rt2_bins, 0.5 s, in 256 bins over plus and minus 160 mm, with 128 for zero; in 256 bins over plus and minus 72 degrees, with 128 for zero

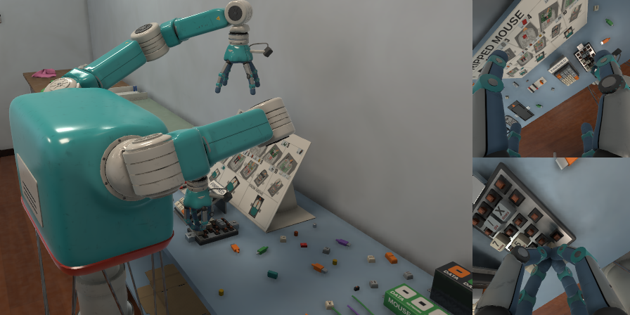R 303 20 41, 2 0 -100, -100 9 -2, 3, tips 0 -9 122, 7 0 121, 0 8 121, -7 0 121. L 512 127 406, 0 0 -100, 0 -100 0, 126, tips 0 73 123, 73 0 123, 0 -73 123, -73 0 123. Base. Camera -262 -961 702, 54 76 -37, 82 -57 1

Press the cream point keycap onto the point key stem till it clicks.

0 128 129 125 128 128 128 255 128 147 113 103 128 104 128 103 105 153 128 104 128 128 128 128 128 128 0 128 128 128 128 128 128 128 128 128 128 128 128 128 128 128
